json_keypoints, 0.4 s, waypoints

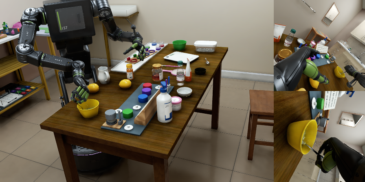R 609 -100 848, 51 -68 -53, 79 61 -1, 0, tips 18 36 106, 19 54 108, 6 44 67, -10 41 60, -21 40 54. L 328 308 944, 55 -80 -26, -82 -57 1, 96, tips 15 10 124, 21 -103 125, 4 -104 125, -12 -104 122, -28 -101 104. Base. Camera 1904 -155 1514, -86 25 -45, 32 94 -9
{"right": {"points": [547.2, -18.6, 911.2, 601.0, -105.8, 847.9, 616.8, -93.6, 847.7], "thumb": [17.6, 35.5, 106.2], "index": [19.2, 54.0, 107.7], "middle": [6.5, 43.5, 67.0], "ring": [-9.7, 41.1, 60.1], "little": [-21.5, 40.4, 54.0]}, "left": {"points": [262.4, 403.4, 975.0, 280.5, 275.0, 944.3, 375.9, 341.0, 943.3], "thumb": [15.0, 9.6, 123.7], "index": [21.2, -102.8, 125.2], "middle": [3.6, -103.9, 125.1], "ring": [-12.5, -103.9, 121.6], "little": [-27.6, -100.9, 104.1]}, "base": [0.0, 0.0, 0.000]}

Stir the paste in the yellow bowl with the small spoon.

{"right": {"points": [552.0, -1.2, 919.9, 605.6, -88.5, 856.6, 621.4, -76.3, 856.4], "thumb": [17.6, 39.1, 104.5], "index": [19.8, 50.2, 105.5], "middle": [6.4, 43.5, 66.9], "ring": [-9.8, 41.2, 60.0], "little": [-21.2, 40.5, 53.9]}, "left": {"points": [263.3, 404.8, 974.2, 281.4, 276.3, 943.7, 376.7, 342.4, 942.6], "thumb": [15.0, 9.7, 123.7], "index": [21.5, -103.0, 124.8], "middle": [3.6, -104.7, 125.9], "ring": [-12.4, -104.0, 121.6], "little": [-28.0, -102.7, 103.1]}}
